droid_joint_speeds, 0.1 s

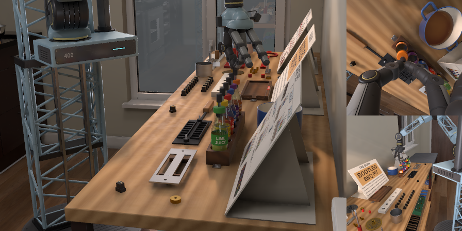R joints 9 44 55 100 -45 57 70, 665 320 215, 6 -1 -100, 99 -12 6, 0, tips 0 -11 176, 30 125 157, 0 9 178, -30 124 157. Torso joints 603. Base. Camera 1930 -724 546, -81 51 -30, 54 84 -3

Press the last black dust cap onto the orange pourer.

[-0.03, 0.08, -0.04, 0.00, -0.07, -0.05, 0.04, 1.00, 0.000, 0.123, -0.105, 0.000, -0.021, 0.020, 0.000, -0.157, -0.180, 0.000, -0.021, 0.016, -0.005, 0.000, 0.000, 0.00]
